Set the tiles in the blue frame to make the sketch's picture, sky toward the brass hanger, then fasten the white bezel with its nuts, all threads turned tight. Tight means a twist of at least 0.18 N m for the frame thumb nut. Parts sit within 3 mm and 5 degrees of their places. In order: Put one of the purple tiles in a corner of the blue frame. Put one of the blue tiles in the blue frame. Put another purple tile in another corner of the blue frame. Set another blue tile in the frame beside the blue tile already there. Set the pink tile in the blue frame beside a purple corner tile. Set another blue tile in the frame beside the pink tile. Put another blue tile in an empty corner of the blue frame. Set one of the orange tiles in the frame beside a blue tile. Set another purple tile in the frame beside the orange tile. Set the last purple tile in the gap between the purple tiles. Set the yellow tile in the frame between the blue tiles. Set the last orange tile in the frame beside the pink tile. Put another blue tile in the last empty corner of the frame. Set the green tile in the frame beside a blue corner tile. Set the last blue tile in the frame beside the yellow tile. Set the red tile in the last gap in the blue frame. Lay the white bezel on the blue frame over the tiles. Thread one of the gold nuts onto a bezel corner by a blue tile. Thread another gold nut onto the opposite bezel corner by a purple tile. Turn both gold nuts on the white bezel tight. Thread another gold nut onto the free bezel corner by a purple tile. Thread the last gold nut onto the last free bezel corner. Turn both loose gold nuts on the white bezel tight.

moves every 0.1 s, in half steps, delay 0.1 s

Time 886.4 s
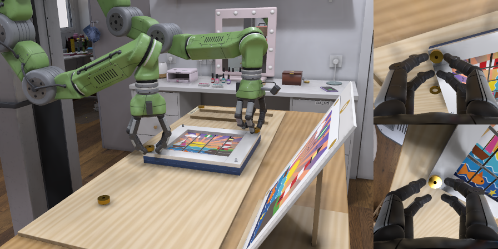C516 R474584488500600500592500538033t518475647i518524647m482521646r482480646e402542506 L546584528500600500456500410031t519524647i518477647m482487644r482513644e480518568

R511498514500384500500t500501500 L497498483500384500500r500508502
R507498515501384499500 L500498483500386500500m500496501
R506498517501384499500e499480501 L504498484500386500500m500498501e506498491
R502498518499386499500e497480503 L507498487500384500500
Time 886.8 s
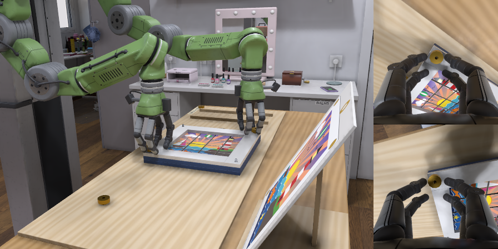C516 R476584491500600500533500594032t518476647i518524647m482523647r482477646e403539506 L546584524500600500538500407032t518524647i518476647m482478646r482523646e481518566

R497500520499386499500e494484503 L508498489500384500500m500499500
R493500518500386500500e492486503 L511498491500386500500
R492498517500384500500e490486504 L514496494501386499500
R486498514500384500500e486484503 L516496498501386499500
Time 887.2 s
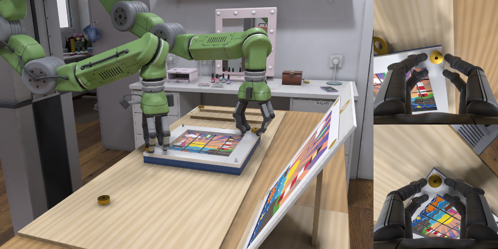C516 R476584494500600500451500587032t518476647i518524647m482523647r482477647e401536507 L549584522500600500594500466032t518524647i518476647m482477646r482523646e484516563

R485498513500384500500e485482504 L516498501499384499500
R483498509500386500500 L514498505499384499500
R482500507500386500500 L513498510500386500500
R480500503500386500500 L513496513500386500500
